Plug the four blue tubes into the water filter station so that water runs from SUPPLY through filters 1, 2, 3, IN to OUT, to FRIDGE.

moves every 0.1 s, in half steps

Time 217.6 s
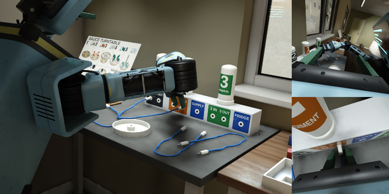C515 R549602601535585539574500433030e533549503 L444512589587507451451497413110e371580624

R508518507
R505510504
hold
hold
R500500500500500500470
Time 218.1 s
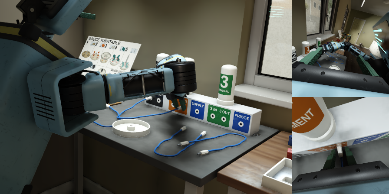C515 R550604602536585539574500433030e533550504 L444512589587507451451498413110e371580624

R500500500
hold
hold
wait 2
R508498507503500497500
R514498515506500496500
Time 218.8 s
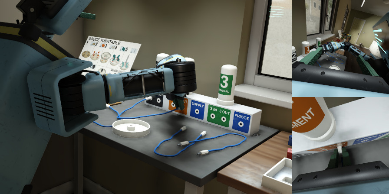C515 R550604602536585539574500433013e533550504 L444512589587507451451498413110e371580624

R521498520
R525498525506500496500
R527498526
hold
hold
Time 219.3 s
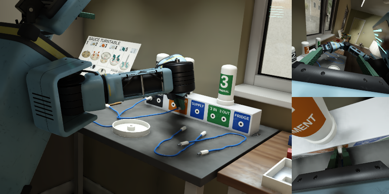C515 R551604603535585539574500433014e532551506 L443512588587507451451498413110e371580624

R518498516
R509500505503502497500
R497500495500500500500
R494500492
R492500491
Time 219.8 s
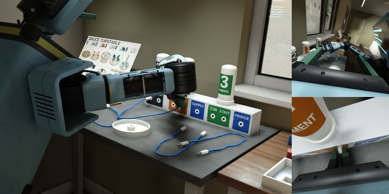C515 R551604603536584540574500433013e533550505 L444512590587507451451497413110e371580624

R492500491497500501500
hold
hold
R497500495497502501517
R500500500
